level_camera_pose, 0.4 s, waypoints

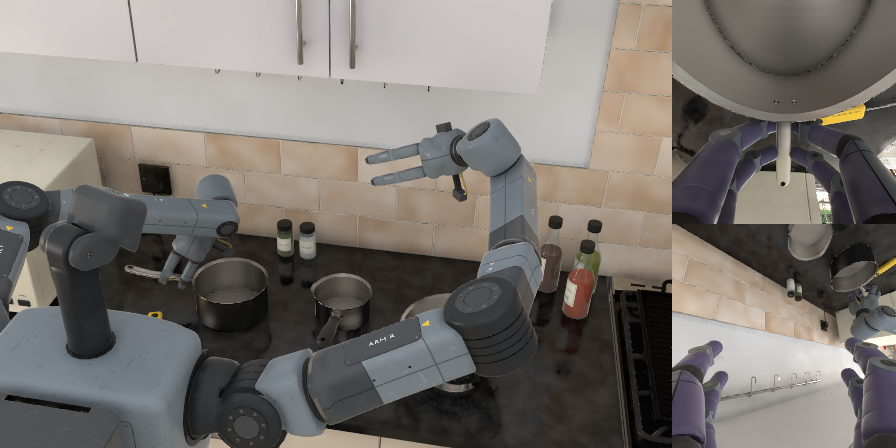R 151 818 1493, -44 50 74, -86 0 -51, 151, tips 22 -87 176, 22 87 176, -22 87 176, -22 -87 176. L -383 1190 1593, -44 89 8, -17 0 -99, 0, tips 22 11 174, 22 -6 174, -22 -16 174, -22 17 174. Camera 1274, 0 55 84, 100 0 0
R538704623456550574414500449151t500500500i500500500m500500500r500500500 L404797648456589508483500401000t500500500i500500500m500500500r500500500

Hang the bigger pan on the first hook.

L404782648457589514475503403001t500483492i500525485m500528486r500471486
